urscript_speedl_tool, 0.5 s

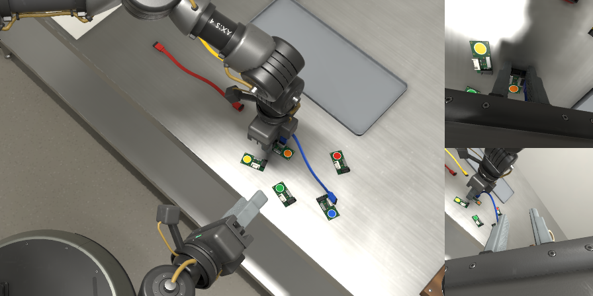R 46 909 341, 57 30 76, 53 -85 -6, 34. L 104 1166 573, 3 100 -2, 58 0 81, 24. Camera 1980, 0 90 43, 100 0 0

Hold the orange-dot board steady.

speedl(in_tool([0.000, 0.000, 0.000, 0.00, 0.00, 0.00]), a=5) # right
rq_move(176) # right
speedl(in_tool([0.001, -0.004, 0.002, 0.00, 0.00, 0.13]), a=5) # left
rq_move(221) # left
